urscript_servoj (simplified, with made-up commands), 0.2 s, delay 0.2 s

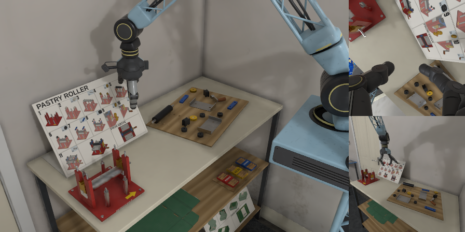R joints -16 34 2 96 -4 46 61, 736 215 1101, 6 -1 -100, 76 -65 5, 48, tips 0 -37 176, 30 124 157, 0 35 178, -30 123 159. Torso joints 614. Camera -66 1014 1707, 51 -68 -52, -80 -60 -1
servoj([-0.2874, 0.6006, 0.0416, 1.6815, -0.0672, 0.8077, 1.0676])
rq_move(174)
set_thumb([0.000, -0.037, 0.176])
set_index([0.030, 0.124, 0.157])
set_middle([0.000, 0.035, 0.178])
set_ring([-0.030, 0.123, 0.159])
set_torso([0.614])

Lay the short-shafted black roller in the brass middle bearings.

servoj([-0.0479, 0.5939, 0.1300, 1.6442, -0.1063, 0.8673, 0.5713])
set_middle([0.000, 0.034, 0.178])
set_ring([-0.030, 0.125, 0.157])
